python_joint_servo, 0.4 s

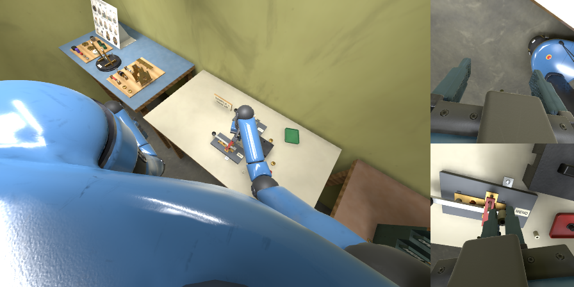R joints -32 23 82 0 -105 25, 496 49 120, 0 0 -100, 13 -99 0, 14. L joints 60 15 95 0 -110 -60, 300 597 123, 0 0 -100, 0 -100 0, 94. Torso joints 801. Base. Camera 87 24 855, 40 16 -90, 38 -93 0
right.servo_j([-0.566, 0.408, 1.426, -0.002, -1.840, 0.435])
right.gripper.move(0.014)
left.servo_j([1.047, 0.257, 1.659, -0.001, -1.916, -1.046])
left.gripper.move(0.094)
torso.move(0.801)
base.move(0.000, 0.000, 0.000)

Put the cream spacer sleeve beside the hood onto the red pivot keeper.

right.servo_j([-0.608, 0.434, 1.363, 0.002, -1.798, 0.330])
right.gripper.move(0.000)
